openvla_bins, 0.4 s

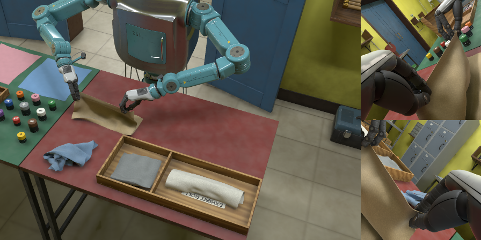R -436 -98 1714, 18 91 37, 25 33 -91, 0, tips 13 39 126, 19 49 125, 5 49 126. L -220 -44 1666, -47 65 60, 84 13 52, 0, tips 15 -46 121, 21 -53 124, 4 -55 124. Base. Camera 2025, 6 -71 -70

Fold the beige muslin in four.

121 138 109 130 133 127 0 128 128 128 128 128 128 128 128 128 120 139 105 134 127 127 0 128 128 128 128 128 128 128 128 128 128 128 128
